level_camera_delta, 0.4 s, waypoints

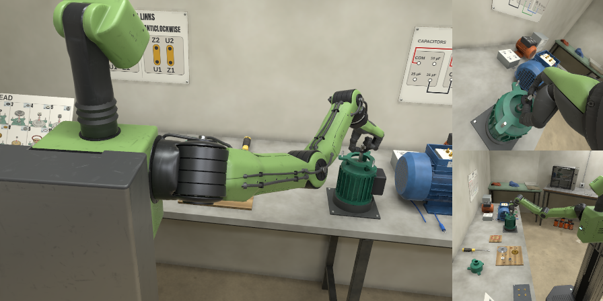R 445 576 1121, -1 99 10, 97 -2 24, 13, tips 17 28 107, 18 65 108, 6 45 63, -10 43 56. Base. Camera 767, 1 46 89, 100 -2 0

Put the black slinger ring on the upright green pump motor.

R500511500500501500487t500506497i501492496m500500500r500500500 B500500500
